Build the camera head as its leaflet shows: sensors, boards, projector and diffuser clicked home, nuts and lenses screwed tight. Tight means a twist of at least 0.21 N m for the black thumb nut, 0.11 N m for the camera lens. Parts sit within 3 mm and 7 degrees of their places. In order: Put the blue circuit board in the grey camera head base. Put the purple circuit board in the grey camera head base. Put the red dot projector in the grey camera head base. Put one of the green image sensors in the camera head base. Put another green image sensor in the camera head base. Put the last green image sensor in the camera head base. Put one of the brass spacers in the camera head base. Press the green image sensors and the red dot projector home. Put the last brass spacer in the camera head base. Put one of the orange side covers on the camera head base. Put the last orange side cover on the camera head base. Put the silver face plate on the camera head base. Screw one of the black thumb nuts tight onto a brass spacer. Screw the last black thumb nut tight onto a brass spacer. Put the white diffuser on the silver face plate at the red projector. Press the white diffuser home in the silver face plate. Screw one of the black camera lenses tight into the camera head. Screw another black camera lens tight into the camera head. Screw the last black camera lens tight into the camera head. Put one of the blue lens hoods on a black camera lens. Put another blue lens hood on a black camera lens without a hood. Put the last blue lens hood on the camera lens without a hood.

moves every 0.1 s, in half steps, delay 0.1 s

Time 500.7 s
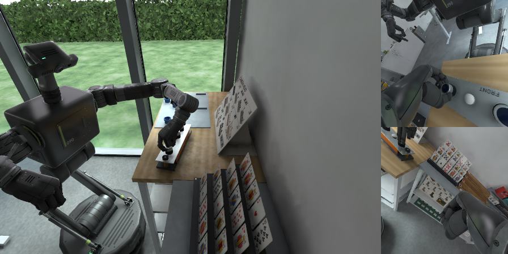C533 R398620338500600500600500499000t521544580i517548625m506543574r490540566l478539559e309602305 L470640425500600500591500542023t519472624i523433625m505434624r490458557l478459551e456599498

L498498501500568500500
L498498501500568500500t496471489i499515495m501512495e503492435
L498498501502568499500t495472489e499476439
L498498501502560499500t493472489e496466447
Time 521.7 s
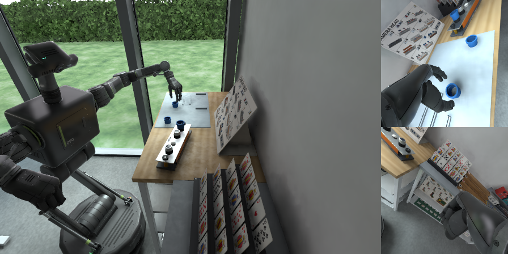C533 R397620338500600500600500499000t521544580i517548625m506543574r490540566l478539559e309602305 L469645563500600500435500576061t515491624i524416626m506416625r490460566l478460559e382610568

L498544496
L501534497
L501518497
hold
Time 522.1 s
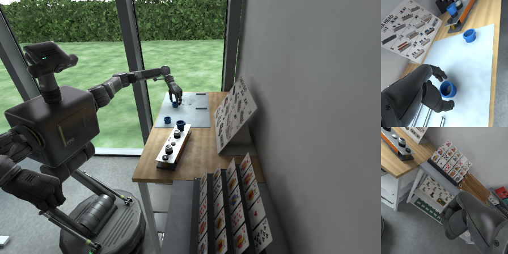C533 R397620338500600500600500499000t521544580i517548625m506543574r490540566l478539559e309602305 L468652562500600500435500576061t515491624i524416626m506416625r490460566l478460559e381610568

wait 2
Lt500494500i500504500m500505500
hold
Lt500495500i500505500m500505500
Lt500496500i500505500m500505500
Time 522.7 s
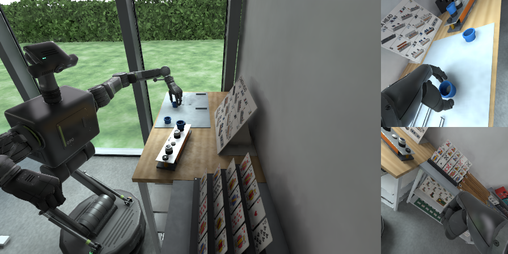C533 R397620338500600500600500499000t521544580i517548625m506543574r490540566l478539559e309602305 L468652562500600500435500576052t515486624i524419626m506420625r490460566l478460559e380610568

Lt500496500i500505500m500505500
Lt500496500i500506500m500505500
Lt500496500i500506500m500505500
Lt500501500i500506500m500502500
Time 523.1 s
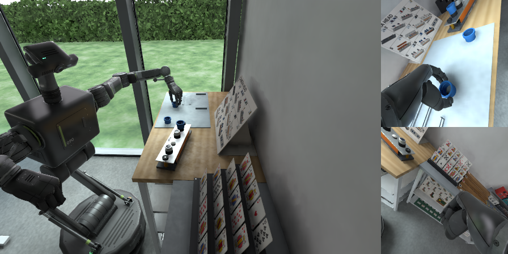C533 R397620338500600500600500499000t521544580i517548625m506543574r490540566l478539559e309602305 L468652562500600500435500576042t515483624i524426626m506426625r490460566l478460559e380610568

Lt500496499i500502499
L501496497t501487498i499505499m500504499r500500498l501500498
L501484497t502478496i499508498m500508497r500500497
L501464497t502478496i499510498m500510497l501500497
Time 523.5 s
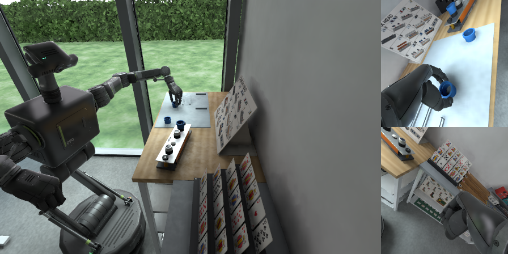C533 R397620338500600500600500499000t521544580i517548625m506543574r490540566l478539559e309602305 L468652562500600500435500576040t515482624i524427626m506427625r490460565l479460558e381610568

L501448497t502478495i498512497m500511496r500500497
L502438499i498513497r500500497l500500498
L500448500m499511497r500500497l500500498
L500470500r500500497l500499498
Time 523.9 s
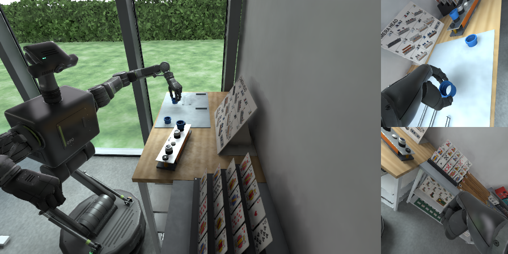C533 R397620338500600500600500499000t521544580i517548625m506543574r490540566l478539559e309602305 L469642562500600500435500576038t515481624i524428625m506428625r490460561l479460556e382609568

hold
L501498497r500499497l500499498
hold
L500496491
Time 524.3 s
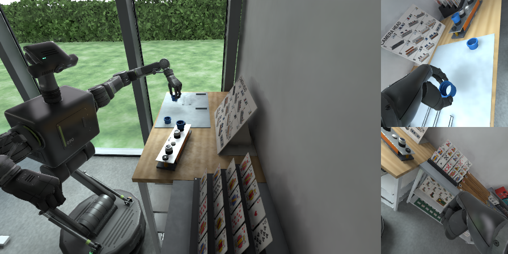C533 R397620338500600500600500499000t521544580i517548625m506543574r490540566l478539559e309602305 L468640562500600500435500576038t515481624i524428625m506428625r490459558l479459553e382609568

L505490463t501478495r499499499l500499498e500506500
L508480426e502506499
L511472398501500502500
L512470387i499512498r500499499
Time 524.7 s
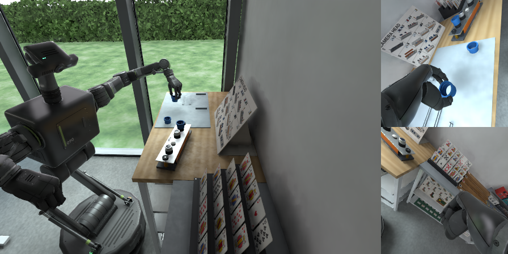C533 R397620338500600500600500499000t521544580i517548625m506543574r490540566l478539559e309603305 L469638553500600500435500576038t515481624i524428625m506428625r490458557l478458551e383609568

L512470382
L512470382
L511470380
L512470382
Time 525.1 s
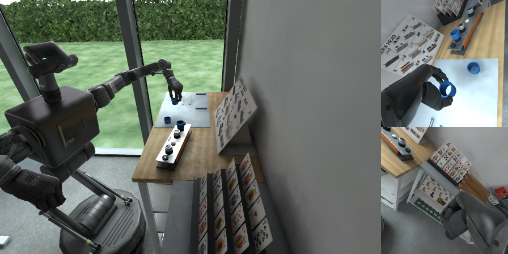C533 R397620338500600500600500499000t521544580i517548625m506543574r490540566l478539559e309602305 L471632530499600501435499576038t515481624i524428626m506428625r490457556l478458551e389607568

L512470382498500501500
L512470382
L512470382
L512470382
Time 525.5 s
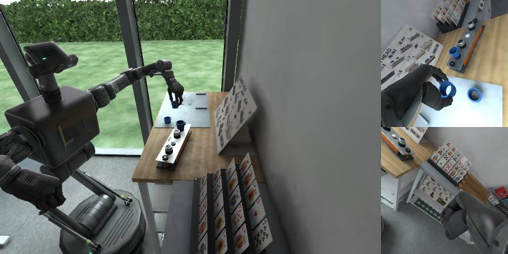C533 R397620338500600500600500499000t521544580i517548625m506543574r490540566l478539559e309602305 L473626506499600500435499576038t515481624i524428626m506428625r490457556l478458551e401603565

L510474383501500502500
L512480382e582474463
L511490380e581470456
L511500380e579470451
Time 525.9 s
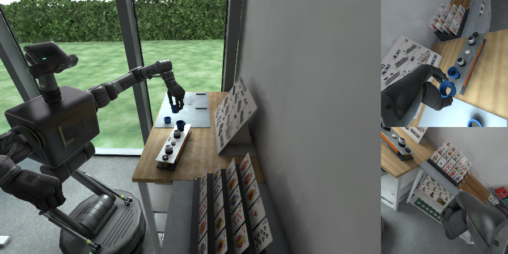C533 R398620338500600500600500499000t521544580i517548625m506543574r490540566l478539559e309602305 L476622482498600501435498576038t515481624i524428626m506428625r490457556l478458551e418598557

L511510380498500501500e577476443
L511514385e572478441
L509528413e553488452
L504540446e531500471
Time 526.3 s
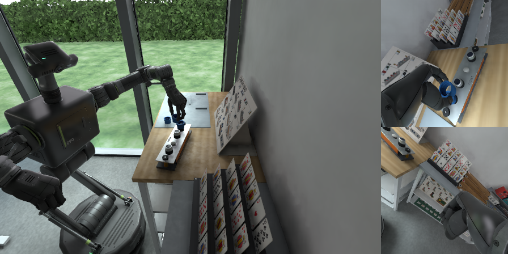C533 R398620338500600500600500499000t521544580i517548625m506543574r490540566l478539559e309602305 L478624459497600500435498576038t515481624i524428626m506428625r490457556l478458551e432594545

L501532478e514510487
L498514496e502506499
hold
hold
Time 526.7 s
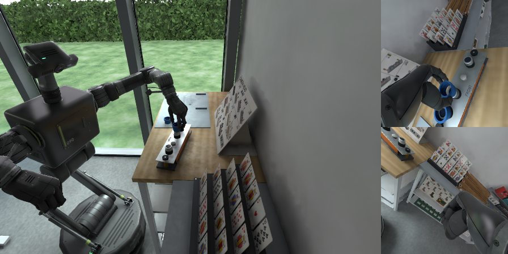C533 R398620338500600500600500499000t521544580i517548625m506543574r490540566l478539559e309602305 L478629454497600500435498576038t515481624i524428626m506428625r490457556l478458551e433595544

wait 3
L499498503
hold
L499498503
L499498503
hold
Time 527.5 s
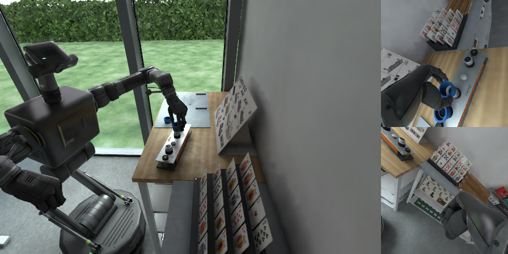C533 R398620338500600500600500499000t521544580i517548625m506543574r490540566l478539559e309602305 L478629455497600500435498576038t515481624i524428626m506428625r490457556l478458551e433595544

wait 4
L498502501
L498506501
L500510500
L500508500
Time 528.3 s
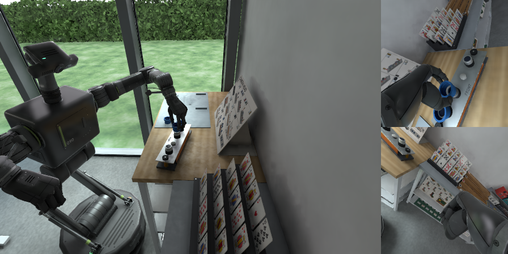C533 R398620338500600500600500499000t521544580i517548625m506543574r490540566l478539559e309602305 L478631455497600500435498576038t515481624i524428626m506428625r490457556l478458551e433595544

L500508500
L498506501
L498508501m501510498
L498508501
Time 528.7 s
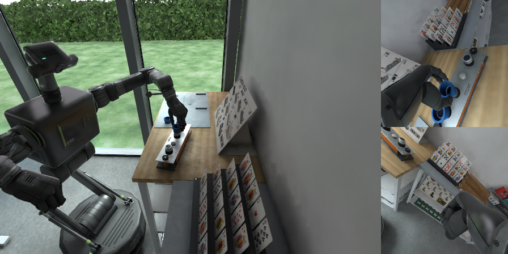C533 R398620338500600500600500499000t521544580i517548625m506543574r490540566l478539559e309602305 L478632455497600500435498576038t515481624i524428626m506428625r490457556l478458551e433596544

hold
hold
hold
L500504500
L500510500
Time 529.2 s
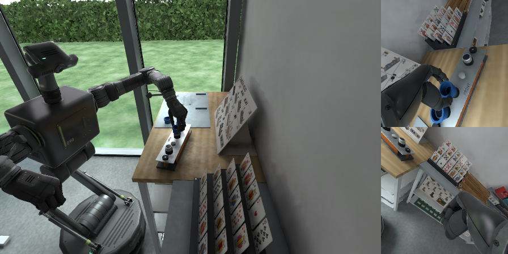C533 R398620338500600500600500499000t521544580i517548625m506543574r490540566l478539559e309602305 L478633455497600500435498576038t515481624i524428626m507427626r490457556l478458551e433596545

L498514501
L498516501
hold
hold
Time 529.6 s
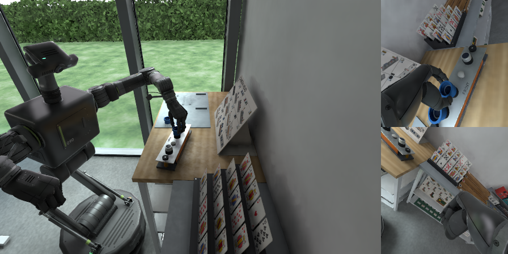C533 R398620338500600500600500499000t521544580i517548625m506543574r490540566l478539559e309602305 L478636455497600500435498576038t514481624i524428626m507428626r490457556l478458551e433597545

hold
Lt502483497i498509498m500508498
L501498502t501494499i499503499m500503499
Lt500501500i500499500m500499500
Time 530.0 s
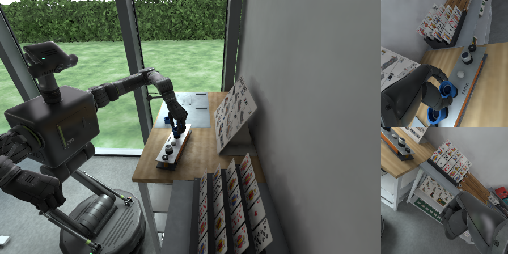C533 R398620338500600500600500499000t521544580i517548625m506543574r490540566l478539559e309602305 L478636455497600500435498576039t515482624i524428626m507427626r490457556l478458551e433597545

L501494502t500501500i500499500
L499472503t500501500i500498500m500498500
L497448508t500502500i500498500m500498500
L486446537t500505500i500493500m500493500r500501501l500501501
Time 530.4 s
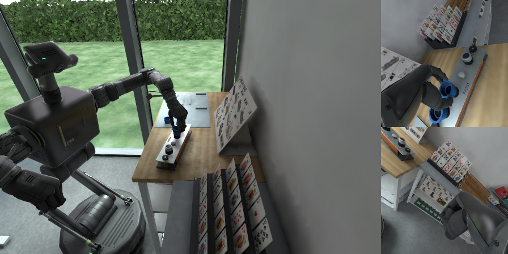C533 R398620338500600500600500499000t521544580i517548625m506543574r490540566l478539559e309602305 L478631455497600500435498576044t515484624i524425626m507425626r490457556l478458551e433596545

L473460572499500498500t500509500i500490500m500490500r500503503
L463474598t500506500r500502506l501502505
L461482608l501501504
L460490610502500499500m499499500r500500503l501501506
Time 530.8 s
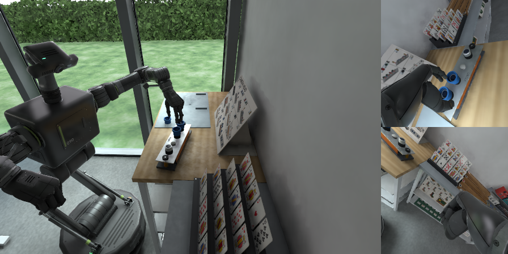C533 R398620338500600500600500499000t521544580i517548625m506543574r490540566l478539559e309602305 L472625472498600499435500576061t515491624i524415626m507415626r490460561l479460555e419598556

L462502610502500499500i499500500r500500502
L466524603r500500502l500501503
L467546596500500500500r500500502
L469560591r500500502l500500501e400532530
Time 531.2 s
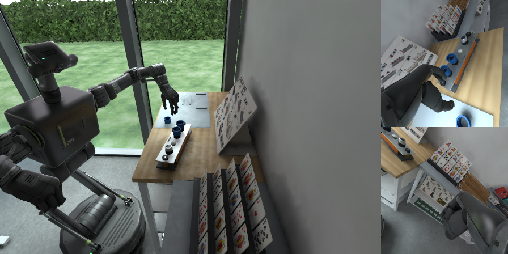C533 R397620338500600500600500499000t521544580i517548625m506543574r490540566l478539559e309602305 L465630493499600500435500576061t515491624i523415626m506415626r490460564l478461559e399604565

L469564587r500500502
L474560573
L480554557502500499500
L490534531
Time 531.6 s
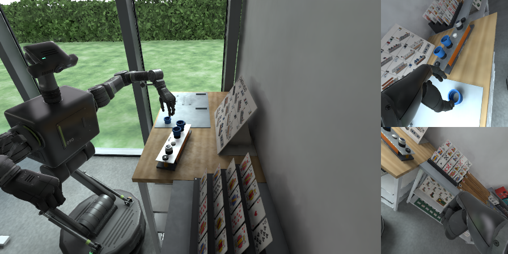C533 R397620338500600500600500499000t521544580i517548625m506543574r490540566l478539559e309602305 L459642509500600500435500576061t515491624i523415626m506415626r490460566l478461560e382608569

hold
hold
hold
hold
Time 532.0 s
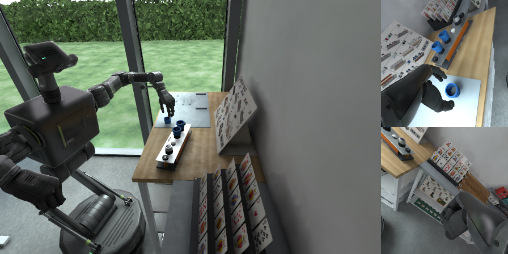C533 R397620338500600500600500499000t521544580i517548625m506543574r490540566l478539559e309602305 L459644510500600500435500576061t515491624i523415626m506415626r490460566l478461560e380608569

hold
L503498497
hold
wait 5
L501522497
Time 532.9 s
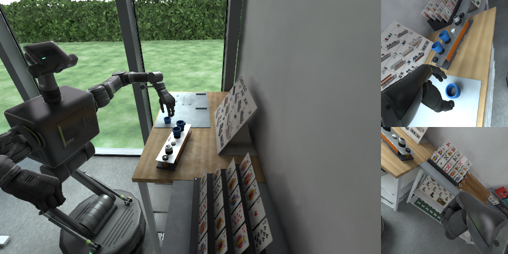C533 R397620338500600500600500499000t521544580i517548625m506543574r490540566l478539559e309602305 L459644510500600500435500576061t515491624i523415626m506415626r490460566l478461560e380608569

L503542497
L502548499
L502534499
L500518500
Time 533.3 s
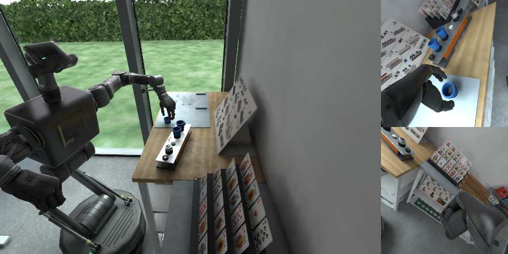C533 R397620338500600500600500499000t521544580i517548625m506543574r490540566l478539559e309602305 L459651509500600500435500576061t515491624i523415626m506415626r490460566l478461560e380608569

hold
hold
hold
Lt500495500i500504500m500505500
hold
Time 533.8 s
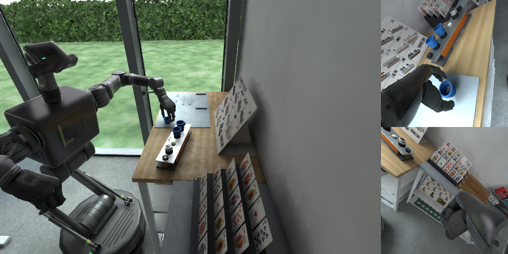C533 R397620338500600500600500499000t521544580i517548625m506543574r490540566l478539559e309602305 L459652509500600500435500576061t515491624i523416626m506415626r490460566l478461560e379608569

Lt500495500i500504500m500505500
Lt500496500i500505500m500506500
Lt500496500i500505500m500506500
Lt500496500i500505500m500506500
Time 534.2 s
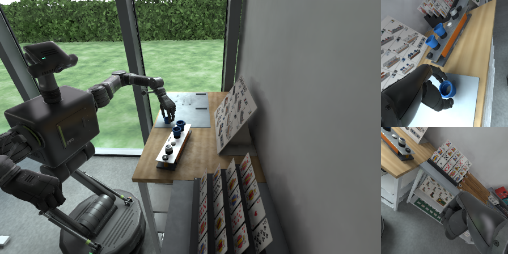C533 R397620338500600500600500499000t521544580i517548625m506543574r490540566l478539559e309602305 L459652509500600500435500576046t515484624i523423626m506424626r490460566l478461560e379608569

Lt500496500i500506500m500506500
Lt500496500i500506500m500503500
Lt500501500i500506500m500500499
L502498499t500495499i500502499m500504498
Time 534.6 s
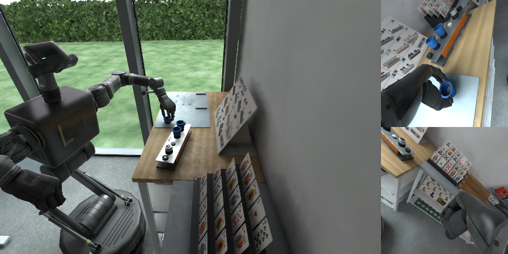C533 R397620338500600500600500499000t521544580i517548625m506543574r490540566l478539559e309602305 L459652509500600500435500576041t515483625i523428626m506427626r490460566l478461560e379608569

L502486499t501486498i500505499m500508498r500499498l500500498
L502466499t502478496i499508498m500510497r500500497l501500497
L502448499t502480496r500500497e504506500
L501438497t502480496i499510498m500511497r500500497l501499497e513506499
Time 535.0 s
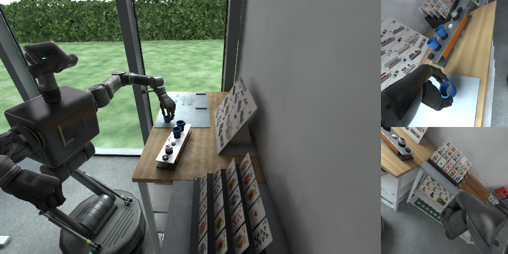C533 R397620338500600500600500499000t521544580i517548625m506543574r490540566l478539559e309603305 L460648509500600500435500576039t515482624i524429626m506428625r490460564l479461557e380608569

L501448497t501480496r500500497e513506499
L502470499t501479496i499511498m500512497r500500497l500500498
L500492500r500500497l500500498
Lt501478495l500500498
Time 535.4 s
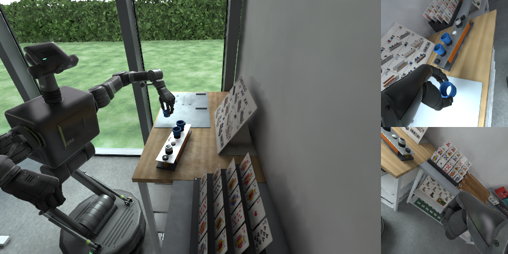C533 R397620338500600500600500499000t521544580i517548625m506543574r490540566l478539559e309603305 L460640509500600500435500576038t515482624i524429626m506429626r490460560l479460554e382609568

Lr500499497l500499498
L500498496t502477495m499512496l500499498
L505484472
L509466443r499499499l500499499
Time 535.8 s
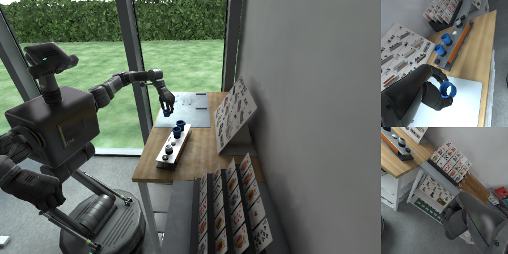C533 R397620338500600500600500499000t521544580i517548625m506543574r490540566l478539559e309603305 L460640509500600500435500576038t515482624i524429626m506429626r490459557l478459552e383608568

L512452420
L514444410
L514442406r500498499
L513442404
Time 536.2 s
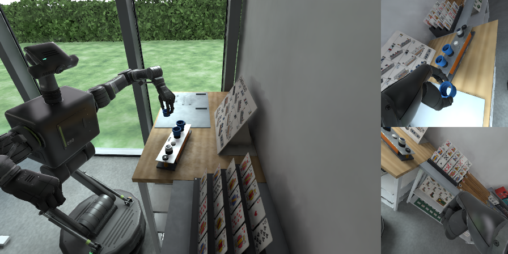C533 R397620338500600500600500499000t521544580i517548625m506543574r490540566l478539559e309603305 L462630493500600500435500576038t515482624i524429626m506429626r490458556l478458551e399604565

L513450404
L513458399500500500500e597464453
L513476398e595460448
L513488393502500499500e591460439
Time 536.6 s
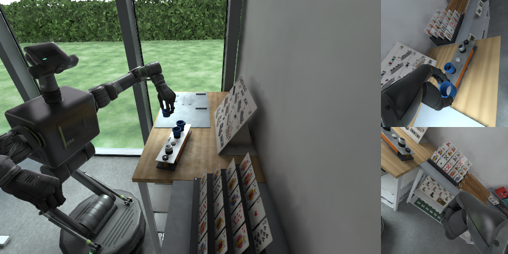C533 R398620338500600500600500499000t521544580i517548625m506543574r490540566l478539559e309602305 L464621473500600501435499576038t515482624i524429626m506429626r490457556l478458551e419597556

L513502393e586468432
L514502390e582474425
L515506392e577476419
L515510392500500500500e571476415
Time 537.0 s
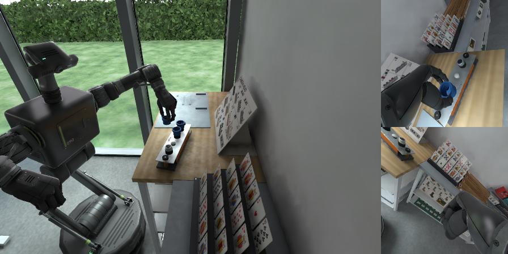C533 R398620338500600500600500499000t521544580i517548625m506543574r490540566l478539559e309602305 L467621451500600502435498576038t515482624i524429626m506429626r490457556l478458551e435591541

L513518393
L513524398
L510532416
L507536438
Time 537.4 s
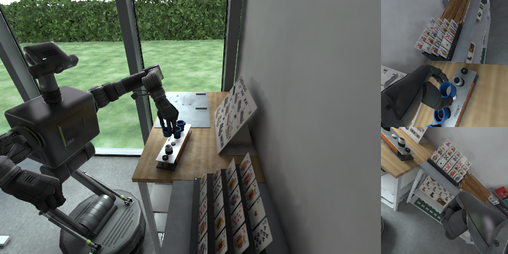C533 R398620338500600500600500499000t521544580i517548625m506543574r490540566l478539559e309603305 L469625430499600502435498576038t515482624i524429626m506429626r490457556l478458551e447589524

L503524468
L501508488
hold
hold
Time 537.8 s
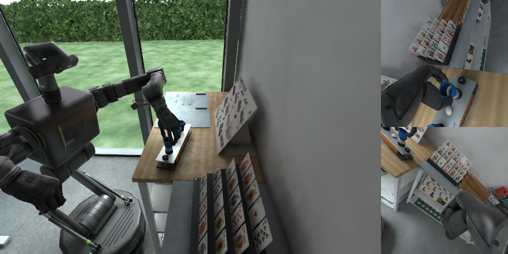C533 R398620338500600500600500499000t521544580i517548625m506543574r490540566l478539559e309603305 L470629423499600502435498576038t515482624i524429626m506429626r490457556l478458551e449590520

hold
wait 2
L496498506
hold
hold
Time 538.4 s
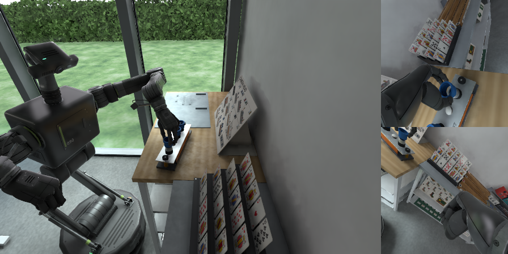C533 R398620338500600501600500499000t521544580i517548625m506543574r490540566l478539559e309603305 L470629424499600502435498576038t515482624i524429626m506429626r490457556l478458551e449590520

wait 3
L499498503
hold
hold
L499502503499500498500
L499506503498500496500
L497508503498500496500
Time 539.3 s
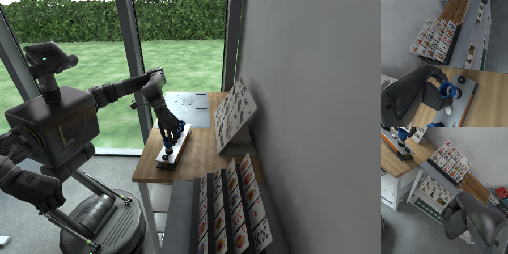C533 R398620338500600501600500499000t521544580i517548625m506543574r490540566l478539559e309603305 L470630424501600502435499576038t515482624i524429626m506429626r490457556l478458551e449591521

L499508503
L499508503
L499506503
L499506503
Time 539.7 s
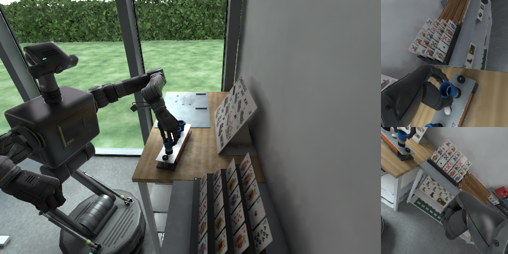C533 R398620338500600501600500499000t521544580i517548625m506543574r490540566l478539559e309603305 L470632424501600501435500576038t515482624i524429626m506429626r490457556l478458551e449592521

L498508501
hold
hold
hold
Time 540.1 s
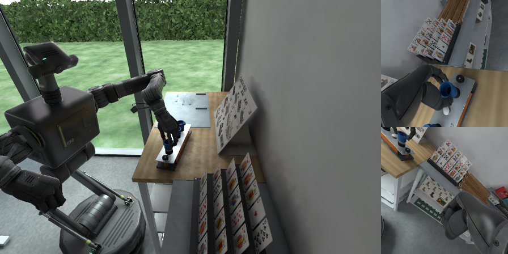C533 R398620338500600501600500499000t521544580i517548625m506543574r490540566l478539559e309603305 L470633424501600501435500576038t515482624i524429626m506429626r490457556l478458551e449592521

L499504503
L499510503
L499516503
L499514503t501477495i498511497m501513495e499502503
L499510503e499498498
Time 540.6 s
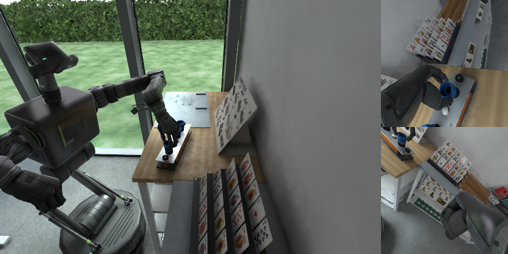C533 R398620338500600500600500499000t521544580i517548625m506543574r490540566l478539559e309602305 L470636424501600501435500576038t515482624i524429626m506429626r490457556l478458551e449593522

hold
hold
hold
Lt500483496i499508498m500509497
L499498503t500494499i500503499m500503499
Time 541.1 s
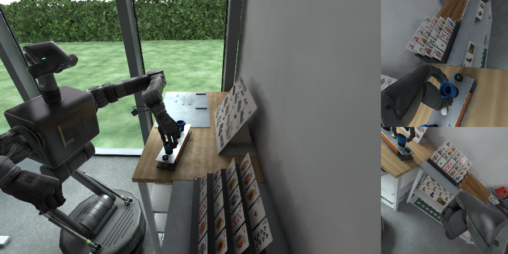C533 R398620338500600500600500499000t521544580i517548625m506543574r490540566l478539559e309602305 L470636424501600501435500576038t515482625i524430625m507429625r490457556l478458551e449593522

Lt500501500i500499500m500499500
Li500498500m500499500
Lt500501500i500498500m500498500
Lt500502500i500498500m500498500
Lt500505500i500493500m500493500r500501501l500501501
Lt500508500i500490500m500490500r500501502l500500503
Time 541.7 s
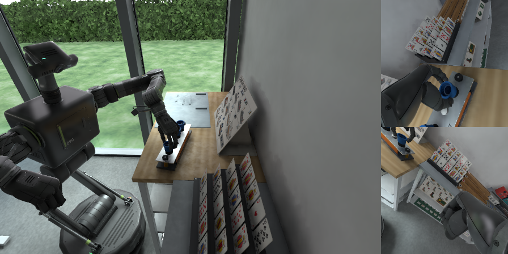C533 R398620338500600501600500499000t521544580i517548625m506543574r490540566l478539559e309602305 L470636424501600501435500576045t515486624i524426625m507426625r490457556l478458551e449593522

Lt500504500r500502506l500501503
Lt500501500m499496500r500501504l501502506
Lr500501507
Lr500501505l500500503
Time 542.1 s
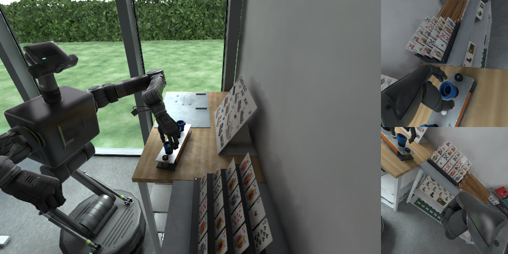C533 R398620338500600500600500499000t521544580i517548625m506543574r490540566l478539559e309602305 L470636424501600501435500576059t515491624i524417625m507417625r490459561l478460556e449593522

L500492500r500501503l500500502
L500470500r500500501
L498444501r500500501
L493426503
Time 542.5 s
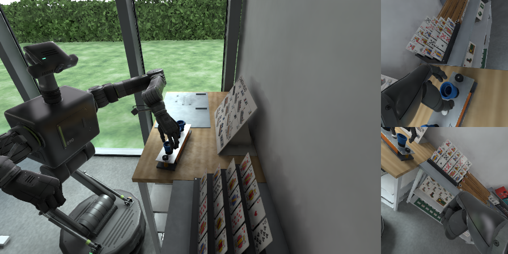C533 R398620338500600500600500499000t521544580i517548625m506543574r490540566l478539559e309602305 L470633424501600501435500576059t515490624i524417625m506416625r490460565l478461559e448591521

L482420504
L459416506e490454502
L440416508
L433422508
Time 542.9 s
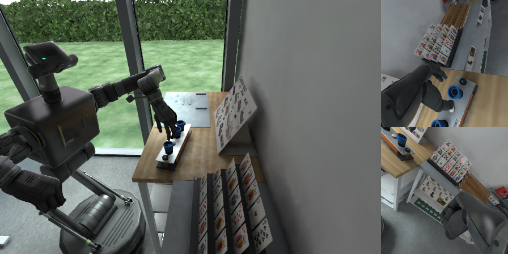C533 R398620338500600501600500499000t521544580i517548625m506543574r490540566l478539559e309602305 L465617425502600501435500576059t515490624i524417625m506416625r490460566l478461559e447583521

L441434509
L463460506
hold
L499498503
